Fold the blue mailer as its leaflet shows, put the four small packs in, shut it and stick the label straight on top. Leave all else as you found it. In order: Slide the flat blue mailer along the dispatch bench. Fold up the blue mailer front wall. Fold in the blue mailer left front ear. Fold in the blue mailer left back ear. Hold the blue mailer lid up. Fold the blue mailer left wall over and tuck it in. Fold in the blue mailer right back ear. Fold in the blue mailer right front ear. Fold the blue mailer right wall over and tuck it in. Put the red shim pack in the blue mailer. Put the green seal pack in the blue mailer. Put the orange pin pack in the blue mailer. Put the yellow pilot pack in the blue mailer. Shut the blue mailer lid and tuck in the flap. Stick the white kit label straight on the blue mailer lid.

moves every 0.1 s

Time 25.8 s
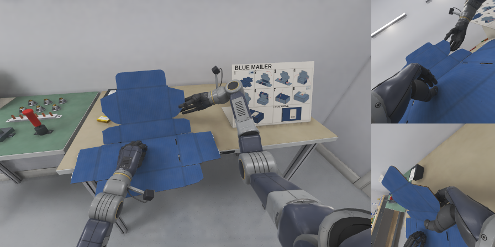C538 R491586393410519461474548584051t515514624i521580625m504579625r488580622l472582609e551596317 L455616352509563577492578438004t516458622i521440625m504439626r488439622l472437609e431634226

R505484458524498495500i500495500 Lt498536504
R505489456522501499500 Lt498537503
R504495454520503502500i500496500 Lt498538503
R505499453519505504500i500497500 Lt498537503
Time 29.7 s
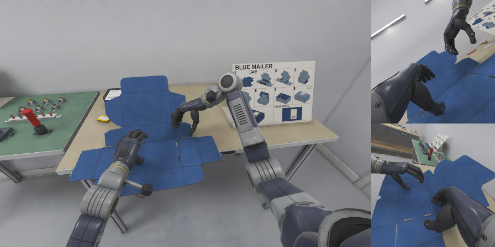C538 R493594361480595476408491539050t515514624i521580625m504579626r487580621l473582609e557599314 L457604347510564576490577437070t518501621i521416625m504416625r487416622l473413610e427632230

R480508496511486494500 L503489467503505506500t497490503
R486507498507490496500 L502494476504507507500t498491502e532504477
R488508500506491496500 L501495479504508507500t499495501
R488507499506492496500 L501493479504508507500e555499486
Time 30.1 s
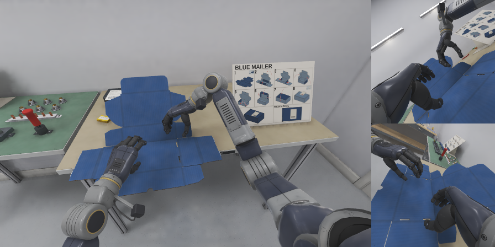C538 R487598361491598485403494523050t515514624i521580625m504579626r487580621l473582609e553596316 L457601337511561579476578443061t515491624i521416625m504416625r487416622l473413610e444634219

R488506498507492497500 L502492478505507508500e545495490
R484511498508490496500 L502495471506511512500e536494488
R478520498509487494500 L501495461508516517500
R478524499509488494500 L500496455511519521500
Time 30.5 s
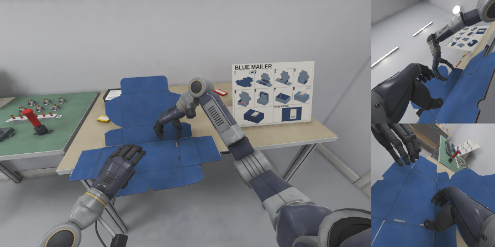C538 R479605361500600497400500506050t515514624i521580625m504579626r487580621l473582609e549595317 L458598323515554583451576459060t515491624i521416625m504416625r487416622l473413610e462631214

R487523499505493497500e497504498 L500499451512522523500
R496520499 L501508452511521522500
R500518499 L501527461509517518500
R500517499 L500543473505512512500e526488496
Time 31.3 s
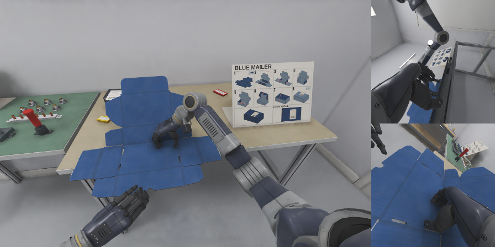C538 R477617362500600501400500502050t515514624i521579625m504578625r487580621l473582609e548601314 L459618304524545586421560491060t515491624i521416625m504416625r487416622l473413610e478625211

Rt500501500m500502500
L499501500499500500500
Ri500501501m500502501 L499501505
L497504516
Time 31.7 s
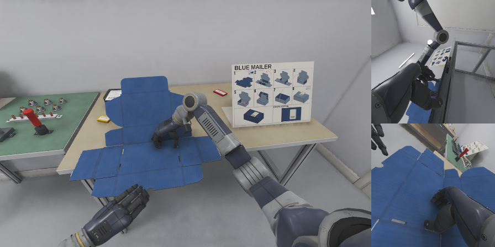C538 R477617362500600501400500502050t515514624i521579625m504579625r487580621l473582609e548601315 L458619306524546586420560490060t515491624i521416625m504416625r487416622l473413610e476625211

L495503524499499499500
L495496525495497498500
L496488520490494496500
Rt500502500 L497481513484492493500
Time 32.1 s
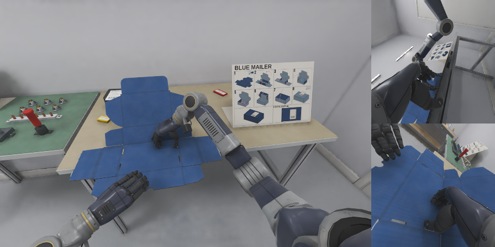C538 R477617362500600501400500502050t515513624i521578625m504579625r487580621l473582609e548601314 L457618315522552582423561482060t516491624i521416625m504416625r487416622l473413610e466630214

L497477509479490491500
Rm500502500 L497477510478490492500
Ri501502500 L497480512478490492500t497498500
L497483514477489493500
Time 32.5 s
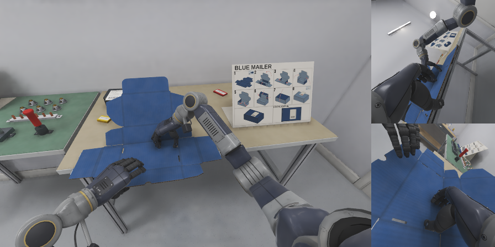C538 R477616362500600501400500502050t515514624i521579625m504580625r487580621l473582609e548600315 L455610319519574564435559451063t517494624i521416625m504416625r487416622l473413610e446634220

Rt499502500m500499500 L497485517477489494500t496495500
L496486520477488495500e423480550
L495488522478485497500t497493501
L494490524480483500500t497492501
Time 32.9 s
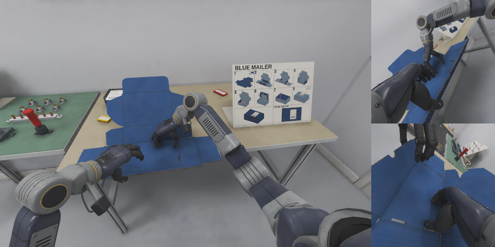C538 R477617362500600501400500502051t516514624i521579625m504580625r487580621l473582609e549601314 L453605326515591538451540423064t515494624i521416625m504416625r487416622l473414610e415627241

Ri501502501 L494492526482482501500
Rm500499500 L493495528483480502500t499492500
Rm500498500 L492499531485479503500t499492500
L490503534488479502500t500491500
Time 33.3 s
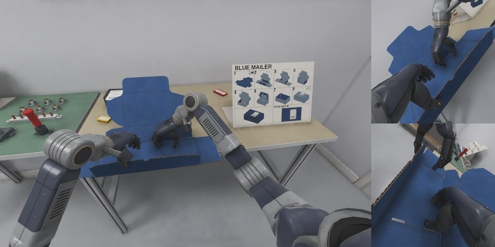C538 R477617362500600501400500502049t515515624i521579625m504579625r487580621l473582609e549601314 L450603337504599516476516404063t514494625i521416625m504416625r487416622l473413610e407613263

Rm500499500 L489510534491481501500
Rm500501500 L490518532493485501500t501490499
Rt498501500m500501500 L492519525496490501500t501490499
L496512513
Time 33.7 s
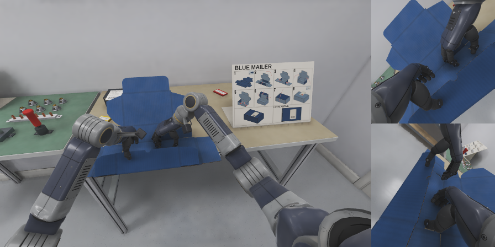C538 R477617362500600501400500502049t515515624i521580626m504579625r487580621l473582609e549601314 L446609350500600505498505400062t514493624i521416625m504416625r487416622l473413610e409607272

Rt498500500 L498505504500499500500
Lt501488500
L501500495502502500500e496503495
L505490479504506500500t501487500e493506489
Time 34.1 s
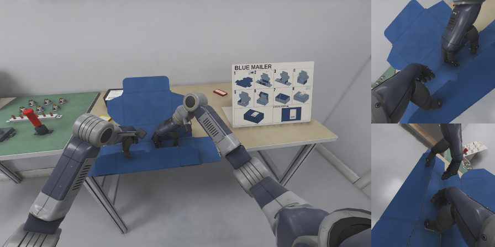C538 R477617362500600501400500502049t515515624i521580626m504579625r487580621l473582609e549601314 L446608349500600506497506400059t514490624i521416625m504416625r487416622l473413610e409606272

Ri502500500 L505488463504507499500e493512482
Rt499500500 L498500453503501500500
L485515454500494500500t501498500
Rt499499500 L467521463496487498500t501502500
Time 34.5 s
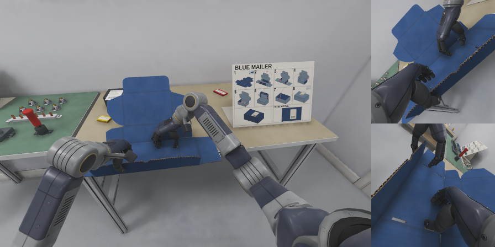C538 R477617362500600501400500502050t515515624i521580625m504580625r487580621l473582609e549601314 L444608333500600509498509400051t515482624i521416625m504416625r487416622l473413610e407615261

Ri501500500 L456522472494485495500t500507500
L456519476494488492500t500508500
L466513481495492491500t499507500
L483506490
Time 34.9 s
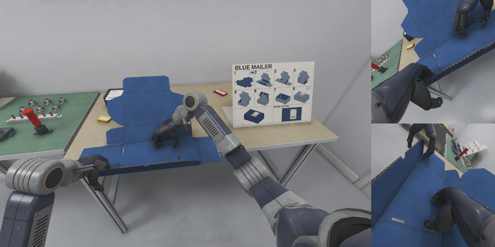C538 R477617362500600501400500502050t515514624i521579625m504579625r487580621l473582609e549601314 L427616323509600502516501401058t515489624i521416625m504416625r487416622l473413610e409622246

hold
hold
Ri500501501
Rm500500501
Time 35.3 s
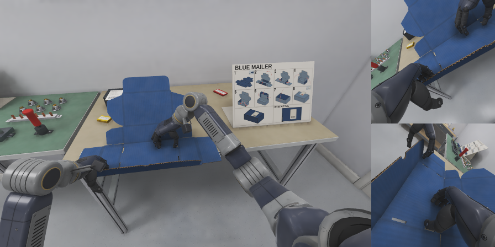C538 R477617362500600501400500502050t515514624i521579625m504579625r487580621l473582609e549601314 L426616322510599502517500401060t515491624i521416625m504416625r487416622l473413610e409623245

Rt499499501 L498500504500501500500t500495500i500505500m500505500r500505500l500504500e494496501
Ri501501501 L491499517500503501500
L486496528500504502500t500498500i500501500m500501500l500504500
L488492532500502504500t501490500i500504500m500502500
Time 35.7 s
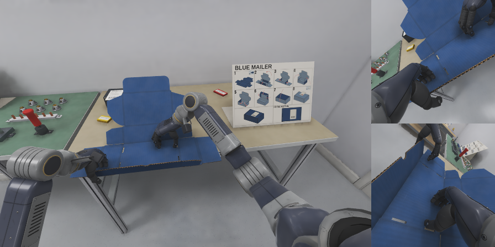C538 R477617362500600501400500502049t515515625i521579626m504579626r487580621l473582609e549601314 L422616329509600501513500401052t515487624i521420626m504420625r487420622l473418610e405619249

Ri501501500m500501500 L494488533500500505500t500498500i500502500m500501500
L504487533499499506500t500493500i500505500m500503500r500505500l500505500
Rt500499499 L515488530500499506500t500503500i500499500m500501500r500500499l500500499
L525489523t500503500r500499500
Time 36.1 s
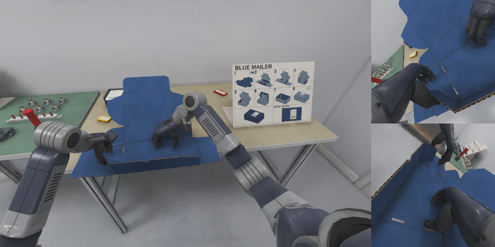C538 R477617362500600501400500502049t515514625i521579626m504579625r487580621l473582609e549600314 L423611343500600500514500401046t515483624i521423626m504421625r488423622l473421609e403610262

L532493514499500501500i500498500r500497500l500497500
L536499505496500499500t501503500
Ri501502500 L536505497493500499500e511493516
L532510489492500499500e509498510
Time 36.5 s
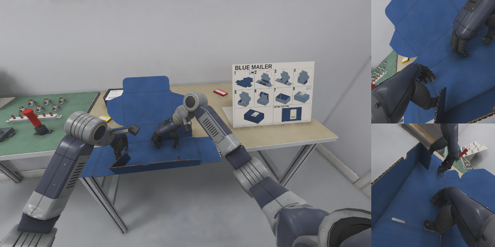C538 R477617362500600501400500502050t515514624i521579625m504579625r487580621l473582609e549601314 L438610345501600494513494401051t514487624i521421626m504421625r487420622l473418609e407606271

L524512485494500499500
Rm500501500 L512507490t502500501
L503502497499500500500
Rm500501501
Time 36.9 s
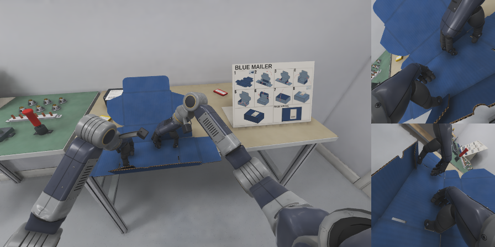C538 R477617362500600501400500502050t515514624i521580625m504580625r487580621l473582609e549601314 L444613341501599488513488402050t515486625i521421626m504421625r487420622l473418609e410607272

Rt500499501 L498499507502500500500t501500500
L493497525508500501500
Ri500501501 L484496539512500499500
L468494539513500491500
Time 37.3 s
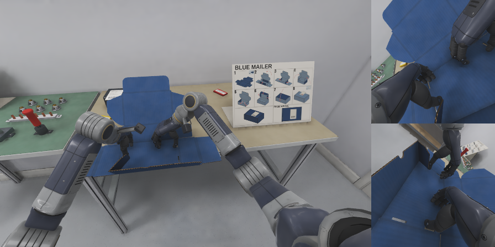C538 R477617362500600501400500502050t515515625i521580625m504580625r487580621l473582609e549600314 L439612354503600500513500401050t516486625i521421626m504421625r487420622l473418609e409606273

Ri500500501 L453492527512500484500
L441493507510500481500t499500500e482510473
Rt500498500 L437496496507501482500
L439500504504501485500
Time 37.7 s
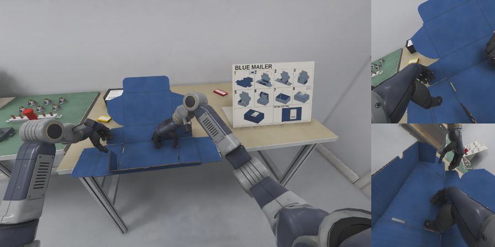C538 R477617362500600501400500502050t515514625i521579626m504579626r487580621l473582609e549601314 L415610358530595512513508401050t515486625i521421626m504421625r487420622l473418609e403609264

Ri500501500m500501500 L451503519502501488500
L471503530502500491500
L493504531502500494500
L515505522501500497500
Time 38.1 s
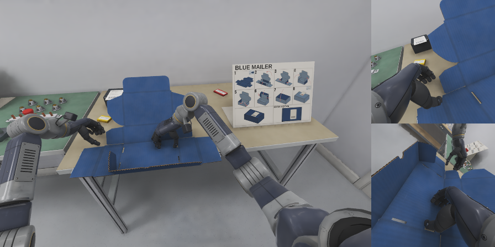C538 R477617362500600501400500502050t515514625i521579626m504579625r487580621l473582609e549601314 L405611369541590513513509401050t515486625i521421626m504421625r487420622l473418609e401602268

L525504506
L522500484
Ri500501500 L515498469
Rt501499500 L512496465499500503500e499517479
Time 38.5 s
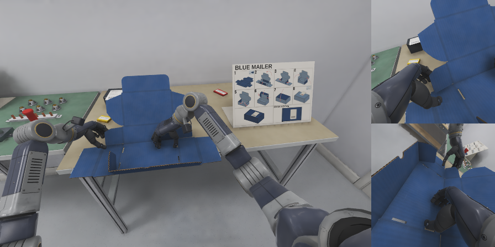C538 R477617362500600501400500502050t515514625i521579625m504580625r487580621l473582609e549601314 L414611362541590514514509401051t515486625i521419626m504421625r487420622l473418609e403608265

L515495468498500508500e498511484
L523493475497499516500
L531491484496498521500i500502500
L537490496497499523500
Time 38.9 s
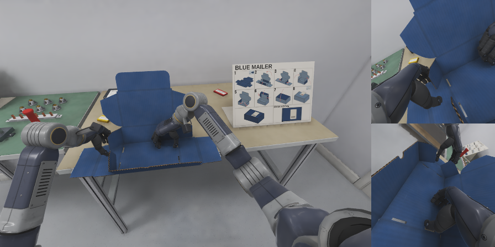C538 R477617362500600501400500502050t515514624i521579625m504580625r487580621l473582609e549601314 L423608353517598511514509401050t515486625i521421626m504421625r487420622l473418609e403611262

L537493505499499520500
L536500511501499514500
L533508515504500509500
L527517517505500504500
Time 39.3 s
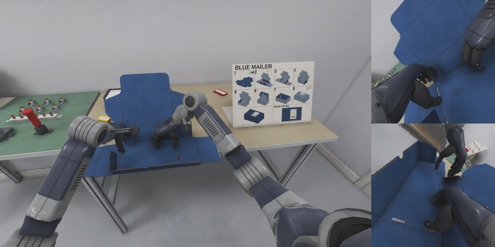C538 R477617362500600501400500502050t515514624i521579625m504580625r487580621l473582609e549601314 L437610358498599515513515402050t515486625i520422625m504421625r487420622l473418609e408608270

L519518514504500501500
Rt502500500 L509511507i501499500
hold
hold
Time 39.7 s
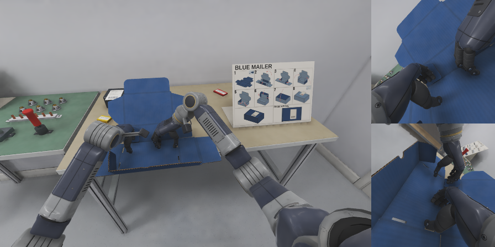C538 R477617362500600501400500502050t515514624i521579625m504580625r487580621l473582609e549601314 L440614361498599517513517402050t515486625i521422625m504421625r487420622l473418609e411610270

L502497494499500500500e497497500
L507491479495500499500i500498500e496495502
Rm500500501 L510488466491500499500
L510490463488500499500
